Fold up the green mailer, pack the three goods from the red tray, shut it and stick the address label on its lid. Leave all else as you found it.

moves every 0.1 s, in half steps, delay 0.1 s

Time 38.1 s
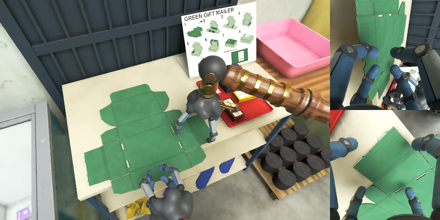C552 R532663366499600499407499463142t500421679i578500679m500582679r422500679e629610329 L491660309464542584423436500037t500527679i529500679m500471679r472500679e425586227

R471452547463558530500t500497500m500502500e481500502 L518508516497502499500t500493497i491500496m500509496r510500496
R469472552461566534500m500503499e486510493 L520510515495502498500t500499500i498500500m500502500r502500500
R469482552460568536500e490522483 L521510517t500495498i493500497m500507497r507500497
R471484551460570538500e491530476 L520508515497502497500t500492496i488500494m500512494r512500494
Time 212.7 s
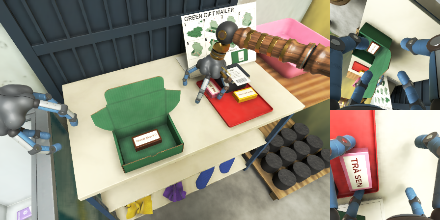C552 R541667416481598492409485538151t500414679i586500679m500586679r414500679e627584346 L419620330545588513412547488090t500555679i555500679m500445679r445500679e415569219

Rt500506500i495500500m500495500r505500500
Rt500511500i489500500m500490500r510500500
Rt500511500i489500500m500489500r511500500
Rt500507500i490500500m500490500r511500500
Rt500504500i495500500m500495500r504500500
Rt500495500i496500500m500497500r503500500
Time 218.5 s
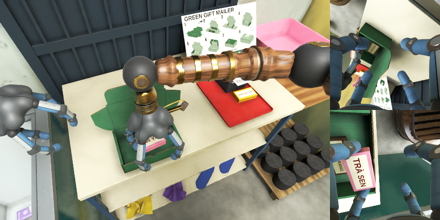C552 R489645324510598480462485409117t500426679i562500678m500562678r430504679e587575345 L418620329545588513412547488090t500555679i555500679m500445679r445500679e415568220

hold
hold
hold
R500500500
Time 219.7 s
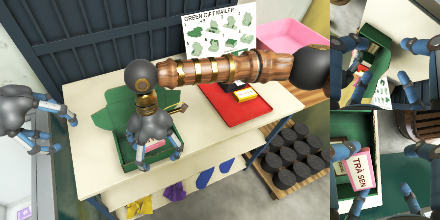C552 R489647325508598480460485409117t500426679i562500678m500562678r430504679e588577344 L418620329545588513412547488090t500555679i555500679m500445679r445500679e415569220

R501550502503506501500
R504542498503504501500
R504532498e495512494
R503528501e496508495
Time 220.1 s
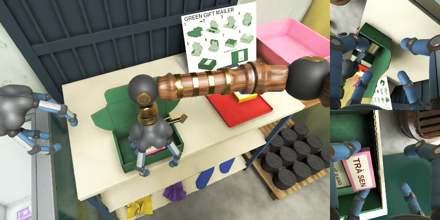C552 R488660326508598480456486411117t500426679i562500678m500562678r430504679e588583342 L418620330545588513412547488090t500555679i555500679m500445679r445500679e415569220

R502526499e495510494
R504524498
R503522501
R500512504
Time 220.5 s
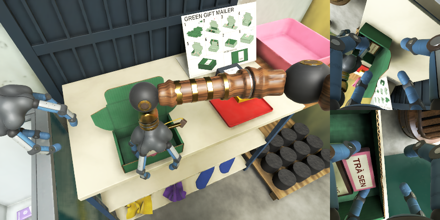C552 R489666326507598480456486411117t500426679i562500678m500562678r430504679e588585341 L418620330545588513412547488090t500555679i555500679m500445679r445500679e415569220

R499500507
R498496510
R498498510
hold
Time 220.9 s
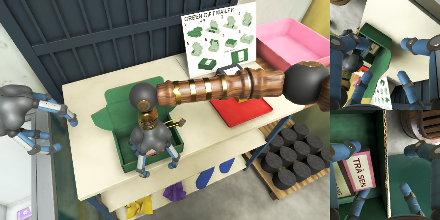C552 R488667328507598480456486411117t500426679i562500678m500562678r430504679e587586340 L418620329545588513412547488090t500555679i555500679m500445679r445500679e415569220

R501498502
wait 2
Rt500503500r504497500
Rt500501500r501499500
Rt500499500r499500500
Rt500498500i502500500m500502500r499500500
Rt500498500i503500500m500503500r498499500
Rt500497500i504500500m500504500r497499500
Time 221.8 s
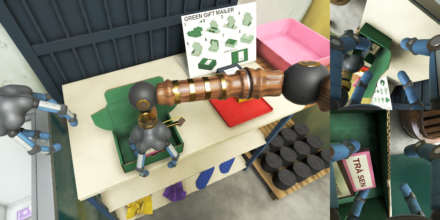C552 R487667328507598481456486411120t500424679i563500678m500563678r429505679e586586340 L418620329545588513412547488090t500555679i555500679m500445679r445500679e415569220

Rt500494500i508500500m500508500r494498500
Rt500489500i518500501m500518501r488497500
Rt500493500r491497500
Rt500498499i512500500m500512500
Rt500503499r498498499
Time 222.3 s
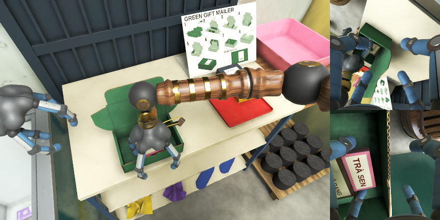C552 R487667328507598481456486411144t500414679i578500679m500578679r419502680e586586340 L418620330545588513412547488090t500555679i555500679m500445679r445500679e415569220

Rt500503500
Rr499498499
hold
R504496498
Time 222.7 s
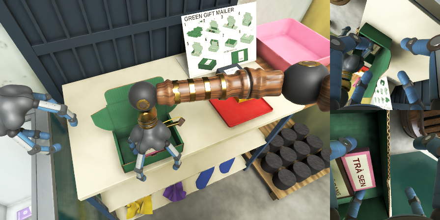C552 R487667328507598481456486411146t500417679i583500679m500583679r418500679e586586340 L418620329545588513412547488090t500555679i555500679m500445679r445500679e415569220

R504490498
R503480501
R503466501r500501500
R504456498
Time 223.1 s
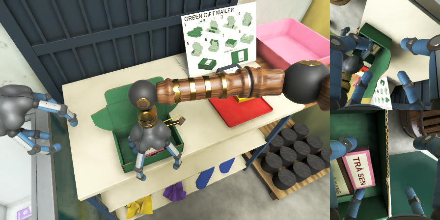C552 R487666328507598481456486411146t500417679i583500679m500583679r417499678e587585341 L418620330545588513412547488090t500555679i555500679m500445679r445500679e415569220

R503468497
hold
hold
hold
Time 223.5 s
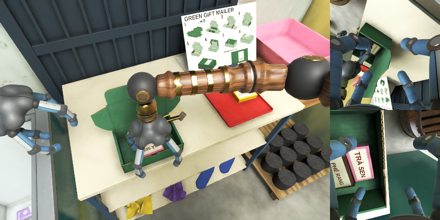C552 R487659328507598481456486411146t500417679i583500679m500583679r417500678e587583342 L418620329545588513412547488090t500555679i555500679m500445679r445500679e415569220

R504452500t500495500i505500500m500505500r495500500e496474511
R512410503t500490500i510500500m500510500r490500500e505456520
R543416511i510500500m500510500e535464523
R577448519t500494500e566484523
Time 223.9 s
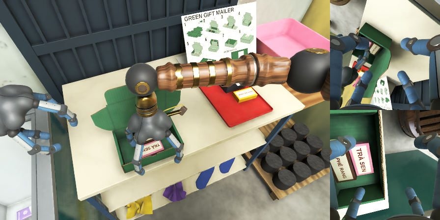C552 R488650329507598481456486411154t500413679i587500679m500587679r413500679e588578344 L418620330545588513412547488090t500555679i555500679m500445679r445500679e415569220

R597474528e585498518
R606490533e594504512
R606496530e596506506
R608498529e594506503
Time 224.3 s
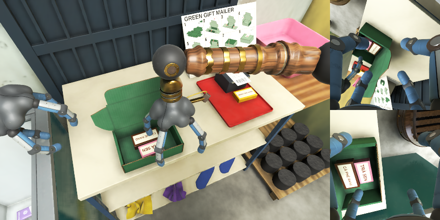C552 R507642334506598481456486411166t500407679i593500679m500593679r408500679e607576349 L419620330545588513412547488090t500555679i555500679m500445679r445500679e415569220

R608498529e594504498
R607496532499504498500e592500495
R603496541500518496500e584496492
R597498552502532490500
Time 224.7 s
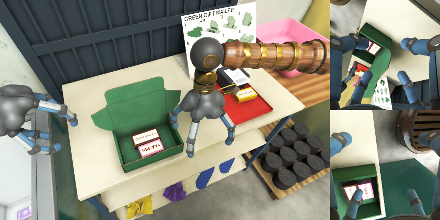C552 R527642340506598481456486412166t500407679i593500679m500593679r408500679e630577348 L419620330545588513412547488090t500555679i555500679m500445679r445500679e415569220

R591496559505546487500
R587496563507556486500
R586494566507558486500e553482491
R586494566508560485500e551448501
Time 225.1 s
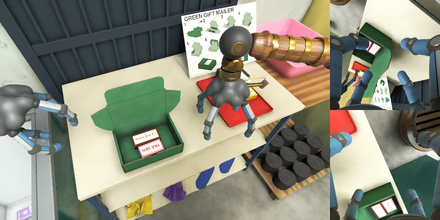C552 R550642354508598482427493432166t500407679i593500679m500593679r408500679e648576345 L419620330545588513412547488090t500555679i555500679m500445679r445500679e415569220

R586494566508560485500e548448500
R585494564507558486500e539474493
R583494565507558486500e533488489
R583496565508558485500e528492489
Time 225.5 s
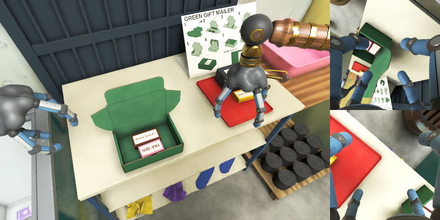C552 R569641369510598483404505472166t500407679i593500679m500593679r408500679e660568343 L419620330545588513412547488090t500555679i555500679m500445679r445500679e415569220

R583496565508558485500e526492490
R583494565508558485500e520486495
R584494567508558485500
R579494560508554485500
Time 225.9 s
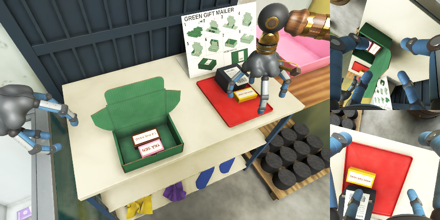C552 R588640384513598483403516518166t500407679i593500679m500593679r408500679e668566340 L419620330545588513412546488090t500555679i555500679m500445679r445500679e415569220

R547496535505532491500
R515498508503510497500
hold
hold
